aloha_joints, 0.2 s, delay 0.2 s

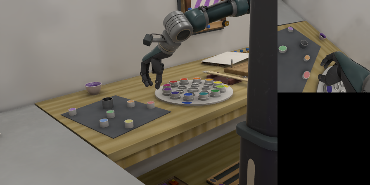R joints 42 34 -92 108 3 -64 80, 428 1 73, 3 1 -100, 97 24 3, 26, tips 15 26 125, 24 68 125, 6 68 125, -10 41 66, -21 39 60. Torso joints 871. Base. Camera -471 439 372, 87 -37 -31, -41 -91 -7
[0.740, 0.597, -1.609, 1.876, 0.055, -1.123, 1.398, 0.27, 0.015, 0.026, 0.125, 0.024, 0.068, 0.125, 0.006, 0.068, 0.125, -0.010, 0.041, 0.066, -0.021, 0.039, 0.060, 0.871, 0.000, 0.000, 0.000]

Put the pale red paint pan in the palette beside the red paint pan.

[0.685, 0.527, -1.638, 1.844, 0.006, -1.149, 1.420, 0.28, 0.015, 0.026, 0.125, 0.024, 0.068, 0.125, 0.006, 0.068, 0.125, -0.010, 0.040, 0.065, -0.021, 0.039, 0.060, 0.871, 0.000, 0.000, 0.000]
